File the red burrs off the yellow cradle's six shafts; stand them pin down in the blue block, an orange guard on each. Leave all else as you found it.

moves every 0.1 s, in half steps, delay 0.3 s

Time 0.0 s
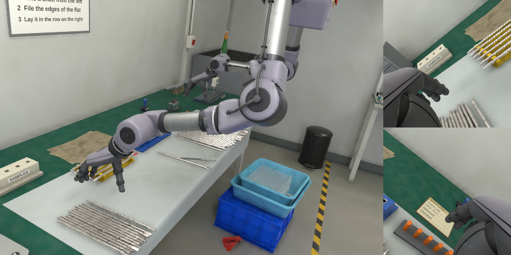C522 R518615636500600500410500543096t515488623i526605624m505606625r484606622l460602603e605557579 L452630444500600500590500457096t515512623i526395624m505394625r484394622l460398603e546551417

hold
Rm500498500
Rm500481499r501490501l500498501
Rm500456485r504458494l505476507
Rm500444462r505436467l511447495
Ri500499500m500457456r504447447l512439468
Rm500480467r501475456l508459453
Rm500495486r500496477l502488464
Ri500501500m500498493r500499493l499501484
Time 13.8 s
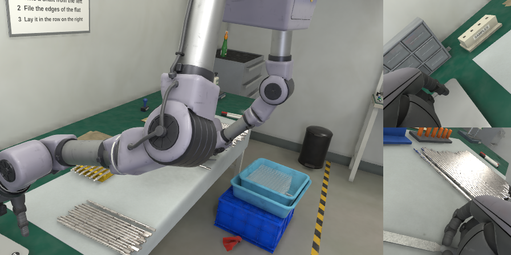C522 R531663554492600499519502598000t515535608i522554609m505543569r489540561l473538555e575559492 L409630394500600500587500451072t515512623i526395625m505457574r489460567l473462560e502551360

R500500498m500500501l500500501
R500494498
R500488498
R500482500
R500476502t501505498i500495498
R500458502t501506497i499494497m500500499
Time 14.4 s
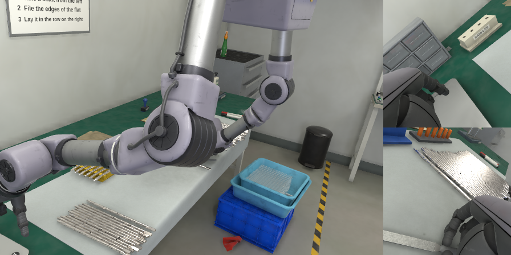C522 R531663554492600499519502598000t515535608i522554609m505544568r489541560l473539555e575559492 L409630394500600500587500451072t515512623i526395625m505457574r489460567l473462560e502551360

R500442500t501507497r500501499l500500499
R500442498t501508497i499493496m500501498
R500452500t502509496r500501498l500501498
R500468500t502510496i499491495m500501498
R500480502
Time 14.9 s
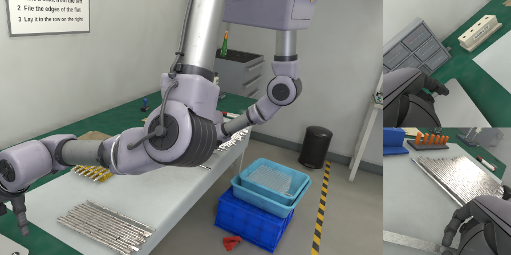C522 R531654554492600499519502598000t515535608i521554609m505544568r489541560l473538555e581558488 L409630394500600500587500451072t515512623i526395625m505457574r489460567l473462560e502551360

R500492500t502511495i499490494m500500498r500501498l500501499
hold
hold
R500494500 L500496500
R500482500t503512494i499489493m500500499r500500499l500500499e500482500 L500482500e500482500
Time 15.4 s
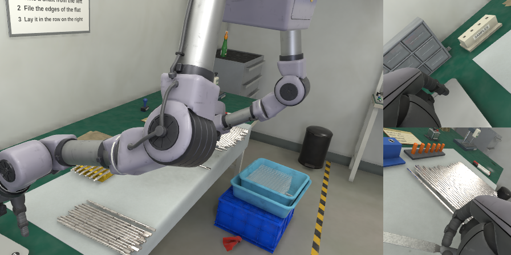C522 R531646554492600499519502598000t515536609i521554610m505545565r488542558l472540553e585556485 L409630394500600500587500451072t515512623i526395625m505457574r489460567l473462560e502551360

R500466500e500464500 L500466500e500464500
R498456500e500454500 L500454500e500454500
R498454502e500456500 L500454502e500456500
R500460500e498458502 L500460500e500458502
R500476500e498472502 L500478500e499474504
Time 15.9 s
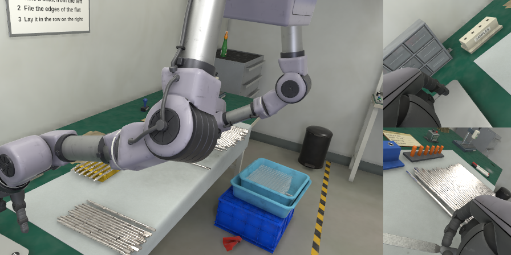C522 R531642554492600499519502598000t514536609i521554610m505545564r488543556l472540551e585553485 L409626394500600500587500451071t515512623i526395625m505457574r489460567l473462560e502547360

hold
hold
hold
hold
hold
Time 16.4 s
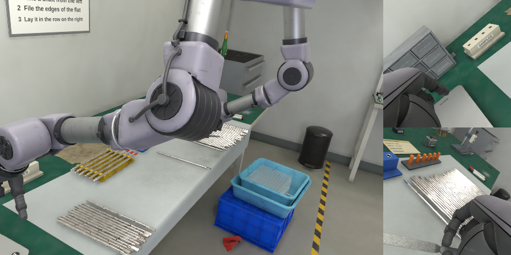C522 R530634554492600499519502598000t514536609i521554610m505545563r488543556l472540551e584545486 L409619394500600500587500451071t515512623i526395625m505457574r489460567l473462560e502539360

B501498496
B505494485
R502500502 B509489469
B514483453
B517478440
B519475432
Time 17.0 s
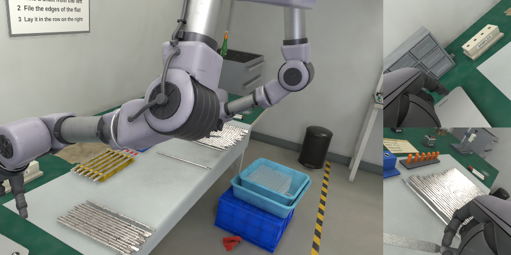C522 R532634555492600499520502598000t514536609i521554610m505545563r488543556l472540551e585545486 L409619397500600500586500449071t515512623i526395625m505457574r489460567l473462560e500539362

B521473426
B521473426
B521473426
B519475433
B516479443
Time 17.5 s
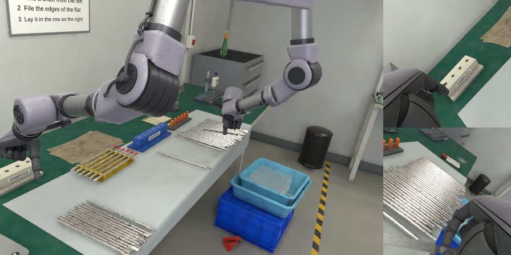C522 R555634569492600501540502591000t514536609i521554610m505545563r488543556l472540551e592545490 L401619441500600500574500432071t515512623i526395625m505457574r489460567l473462560e483539387

B513484454
B508489468
B504495485
B503498491
B508497483
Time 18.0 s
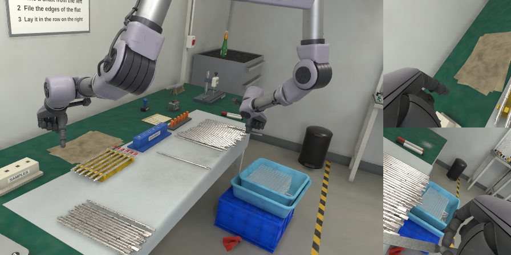C522 R582634579493600503560502580000t514536609i521554610m505545563r488543556l472540551e600545493 L403619489500600500556500417071t515512623i526395625m505457574r489460567l473462560e471539417

B514494466
B521491451
B526488438
B530486430
B531485426
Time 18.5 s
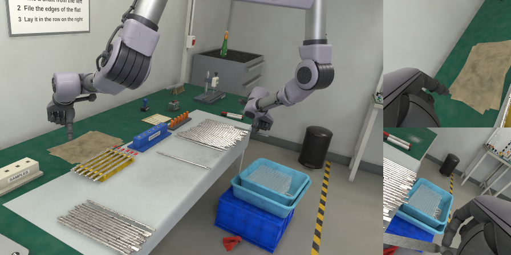C522 R590634579493600503566502575000t514536609i521554610m505545563r488543556l472540551e601545493 L404619503500600500550500413071t515512623i526395625m505457574r489460567l473462560e467539427

B531485425
B529486429
L500500498 B527488435
B523490446
B517492460
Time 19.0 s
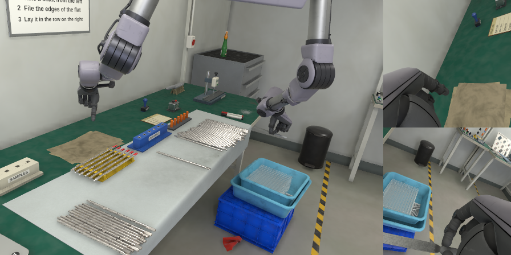C522 R613634582494600505582502557000t514536609i521554610m505545563r488543556l472540551e603545495 L414619553500600500527500404071t515512623i526395625m505457574r489460567l473462560e457539463

B510495474
hold
hold
hold
Rt504512494m500501499
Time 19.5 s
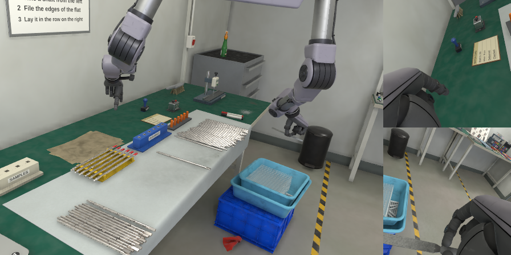C522 R631634579495600506591502541000t514536609i521554610m505545563r488543556l472540551e605545495 L430619587500600500509500400071t515512623i526395625m505457574r489460567l473462560e455539492

hold
hold
R498498498
R488494490495502507500 L500500500498494500500t500497501i500504501
R476490477489502514500 L498500498496486497500t500493501i499507501
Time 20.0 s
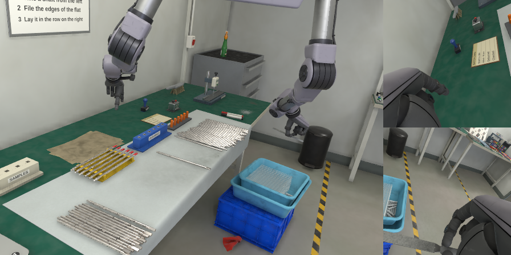C522 R630634579495600506591502541000t515536609i521554610m505545563r488543556l472540551e605545495 L429619586500600500510500400071t515512623i526395625m505457574r489460567l473462560e455539491

R465482469484504521500 L499502494492478497500t500490501i499510501
R456478462481506527500 L500506488491472496500t500489500i499510500
R451474459480506531500 L506512479491470496500t500490498i499510497
R451474459480504531500 L510516467491468496500t500489493i499510493
R454474461478504533500 L512522457489468496500t500489489i499510489
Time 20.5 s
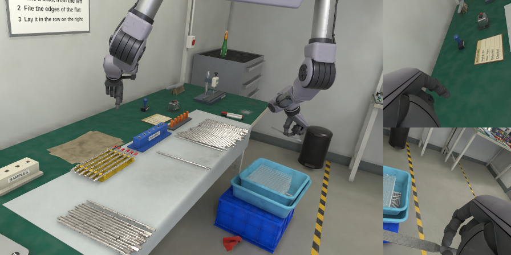C522 R625632575486599500591513539000t515536609i521554610m505545562r488543556l472540551e603544492 L429619586502600497518497402061t515506624i525402626m505457574r489460567l473462560e456540491

R456474464478506533500 L515524452491470496500t500489486i499510487
R456474464478506533500 L516528446491470496500t500490490i499510490
R452474461478506533500 L517530440491468496500t500490495i499510495
R454474463478504531500 L515532442489468496500t500489498i499510498
R452476461478504531500 L512532443489470496500i499510500
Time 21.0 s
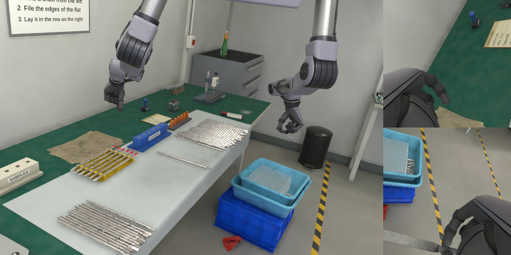C522 R612625564459590484585544529000t515536609i521554610m505545562r488543556l472540551e602542487 L432623577507599490544487411034t515488614i524420615m505457574r489460567l473462560e462541488

R451478459476504532500 L510530443489470496500t500497500i499505500
R449478456476504532500 L506530444491470496500t500499500i500504500
R449478458476504532500 L503530452491468496500t500501500
R447480456478504531500 L498530457491470496500t500499500
R447480456478506531500 L493530462491470494500t500497500
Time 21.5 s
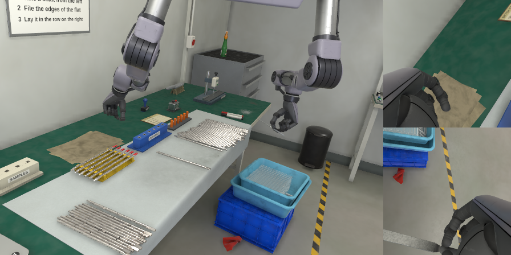C522 R598618553435571471570570515000t515536609i521554610m505545562r488543556l472540551e604541485 L436631561515597483566478429014t515475608i523435610m505457574r489460567l473462560e468541482

R445480456476506530500 L488528467491470494500t500499500
R445480457476506530500 L485526473489468494500t501497499i500504499m500500499r500500499l500500499
R445478457478506533500 L482524478491468494500t500499500i500500501m500500501l500501500
R447476456478506533500 L477522482491470496500t500499500i500501500m500500501l500501500
R447476456476506530500 L477520482491470496500t499499500i500498500m500500501l500500501
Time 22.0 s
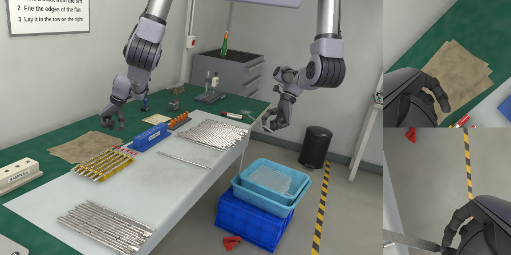C522 R583611541418543462548588496000t515536609i521554610m505545562r488543556l472540551e605540482 L435639550524595481582469452011t515473609i522436609m505457574r489460567l473462560e469542482

R452476463479506529500 L478516488492472497500t500499500i500499500
R459478470483506525500 L481512491494478497500t500499500l500499500
R470482476487504518500 L487508494494484497500
R480490486492502511500 L491504496496490497500
R491496494
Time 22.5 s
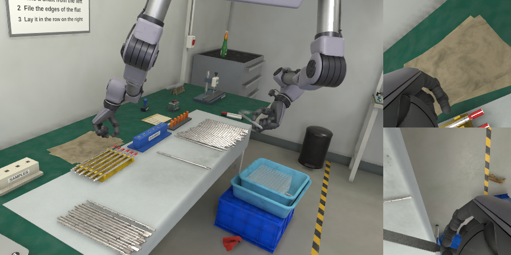C522 R569604531408512462523595477000t515536609i521554610m505545562r488543556l472540551e604538479 L430644545534592482590463478009t515471608i522437609m505457575r489460566l473463560e466543488

R498498498498500502500
hold
hold
L502500502
L503500507 B499500502
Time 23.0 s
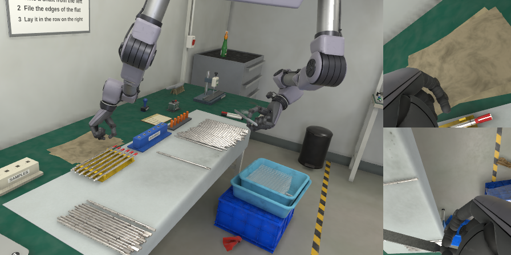C522 R564601527407501463513595470000t515536609i521554610m505545562r488543556l472540551e603538478 L428645544537591482591461487009t515471608i522437610m505457575r489460566l473462560e464543490

L506500513500502500500 B499501506
L509500520500504500500 B499501510
L509500528500506500500 B498502514
L514500535500508500500 B497502518
L516500537500508500500 B497502520
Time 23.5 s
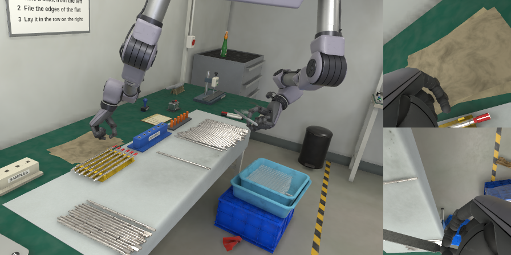C522 R564601527408501462513594470000t515536609i521554610m505545562r488543556l472540551e603538479 L429646544537591482591461487009t515471608i522437610m505457575r489460566l473462560e465543491

L517500540500508500500 B497502521
L518500546500510500500 B497503522
L517500542500510500500 B497503522
L517500540500508500500 B497503521
L516500535500506500500 B497502519
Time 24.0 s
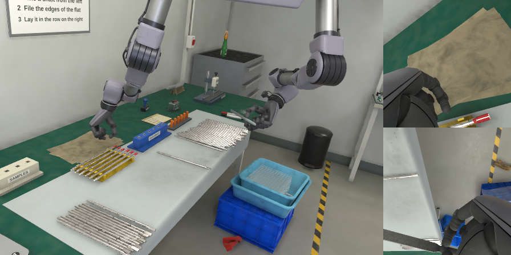C522 R561601527410501456515594471000t515536609i521554610m505545562r488543556l472540551e604538481 L428645545537591482591461487009t515471608i522437610m505457575r489460566l473462560e468545491

L513500531500506500500 B497502515
L510500524 B498501512
L505500515500504500500 B499501508
L503500507
hold
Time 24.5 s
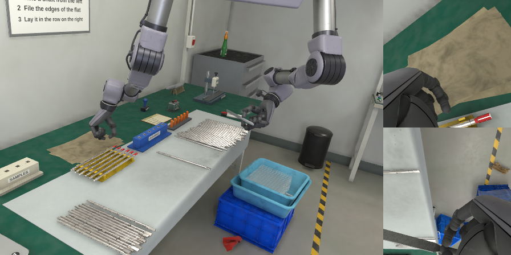C522 R559601526413501450517594472000t515536609i521554610m505545562r488543556l472540551e604538483 L428645544537591482591460487009t515471608i522437610m505457575r489460566l473462560e470547491

hold
hold
hold
L497510491t500499500i500501500
L493524482
L491538472t501496498i500504498m500500498r500500499l500500499
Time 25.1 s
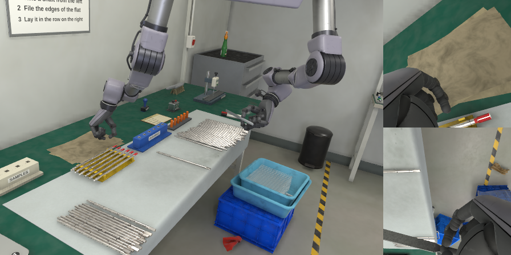C522 R558601526414501449518594472000t515536609i521554610m505545562r488543556l472540551e604538484 L428645544537591482591460487009t515471608i522437610m505457575r489460566l473462560e471547492

L491544470500498502500t500499500i500501500m500500499r500500501l500501500
L496542475t500499499i500502499r500500501
L504532487t500495498i499505498m500500498r500500498l500500499
L507524495502500500500t500501500i500500501m500500501r500499500l500499500
L507516495t500497500i500502500m500500499r500500499l500499499
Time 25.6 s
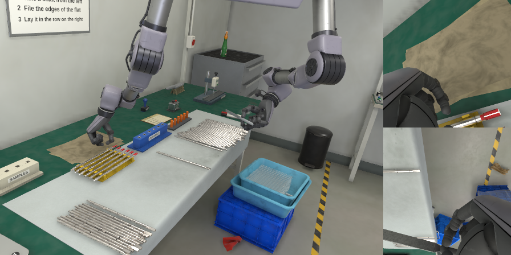C522 R558601526414501449518594472000t515536609i521554610m505545562r488543556l472540551e604538484 L427652539537591482591461487005t516468607i522439609m505457573r489460565l473462559e470547494

L504508499t499502502i500497502m500500502r500500501l500500501
Lt500501501
Rt504511495i499488492 Lr500500501
hold
Lt500498500i500502500
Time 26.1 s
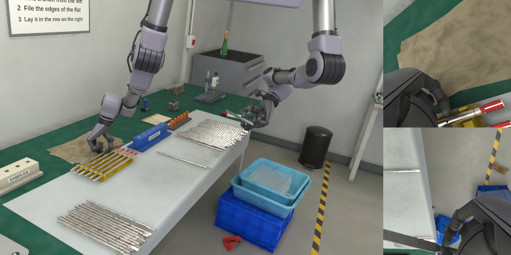C522 R558601526414501449518594472000t515536609i521554610m505545562r488543556l472540551e604538484 L428658537537591483591461487003t516467607i522441609m505457573r489460565l473462559e470547497

Lt500494500i500505500
hold
Li500505500
Lt500503500i500505500
Lt501496498i500505497m500500499r500500499l500500499
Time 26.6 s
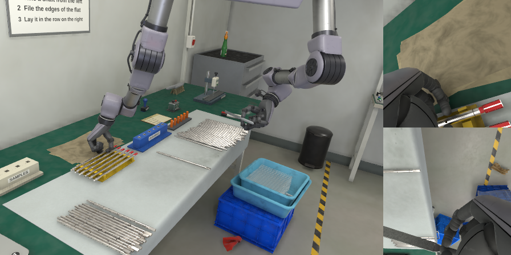C522 R558601526414501449518594472000t515535609i521553610m505545562r488543556l472540551e604538484 L428658538537591483591461487002t516466608i522441610m505457574r489460566l473462560e470547498

Lt501489494i499510493m500500497r500500497l500500497
Lt503482491i499512490
Lt502484491m500500497r500500497
Lt503484492i499513491m500500497r500500497l500500498
L498498500i499514491m500500497l500500498
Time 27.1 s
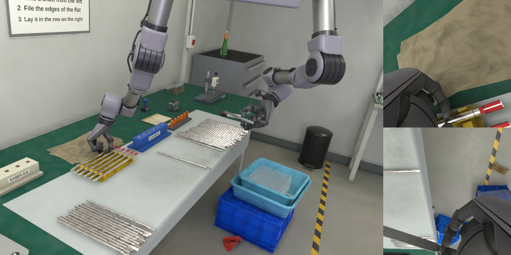C522 R558601526414501449518594472000t516535609i521553610m505545562r488543556l472540551e604538484 L428658538537591483591461487000t515464608i521446609m505457573r489460565l473462559e470547498

L498490500m500500497r500500497l500500498
L498478500m500500497r500500497l500500498
L502468500500502498500
L511458504501504496500m500500497r500499497l500499498
L534442514502514486500
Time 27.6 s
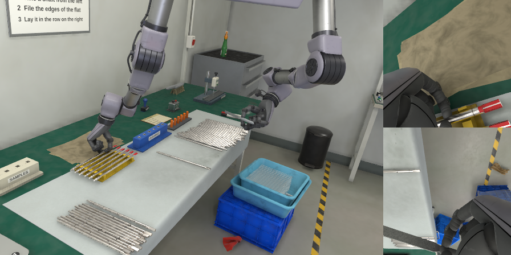C522 R558601526414501449518594472000t516535609i521553610m505545562r488543556l472540551e604538484 L428657537537591483591461487000t515462607i521446609m505457569r489460561l473462555e471547497

L557430522506522477500m500500497l500499498
L574428528509524471500i499515490m500499498r500499499
L583434525512522470500
L589442526514520468500t506487493m500499499r500498499l500499499
L593446525514520468500
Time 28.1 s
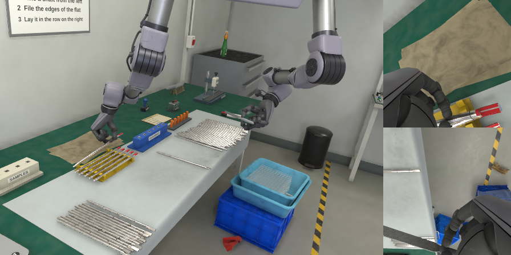C522 R558601526414501449518594472000t516535609i521553610m505545562r488543556l472540551e604538484 L435645540543588482586454479000t513461607i521446610m505456565r488459557l473461552e472546484

L595450525516518466500
L595452525518514467500
L591454523518512467500
L593456525519512465500
L591458525521510465500
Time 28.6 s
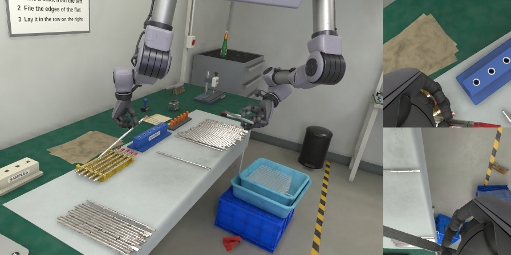C522 R558601526414501449518594472000t516535609i521553610m505545562r488543556l472540551e604538484 L458629547562577482566438458000t512461607i521447610m505455563r488457556l472460551e477545475

L591460525521510465500
L589462524521510465500t508487493i499514489l500499500
L583462523520508467500
L583464523521508465500
L583468523521508465500
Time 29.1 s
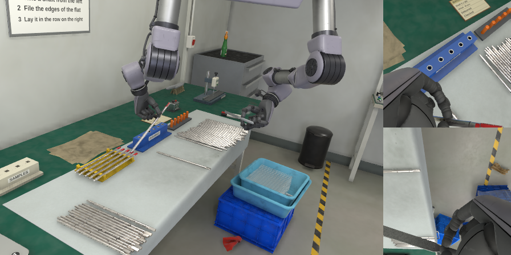C522 R558601526414501449518594472000t516535609i521553610m505545562r488543556l472540551e604538484 L483617553580559487541431441000t512461607i521447610m505455563r488457556l472460551e484545472

L581472525521506465500
L581474525522506467500
L577482522522508467500
L579488522522508467500
L577498522522508467500
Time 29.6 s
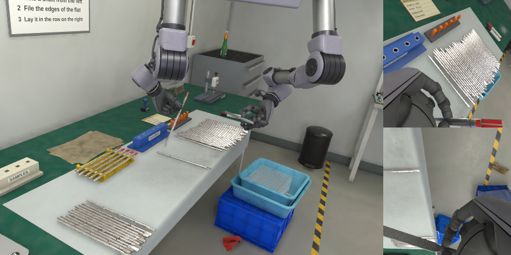C522 R558601526414501449518594472000t516535609i521553610m505545562r488543556l472540551e604538484 L505607559593535489516435426000t512461607i521447610m505455563r488457556l472460551e490545473

L578508518522506469500
L579518514523506472500t508486493
L577524510523506474500
L566524506518506479500
L556524504515504482500
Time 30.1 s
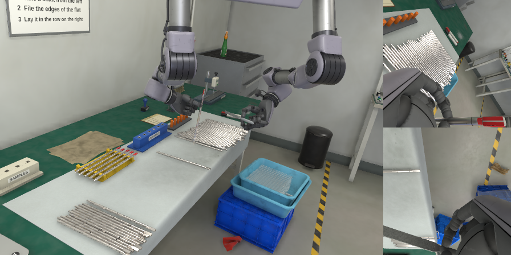C522 R558601526414501449518594472000t516535609i521553610m505545562r488543556l472540551e604538484 L525604564599510487494449414000t513461607i521446610m505455563r488457556l472460551e496547481

L540524501512502490500
L526524501507500493500
L512520500i499515488
L504516499
L500508500
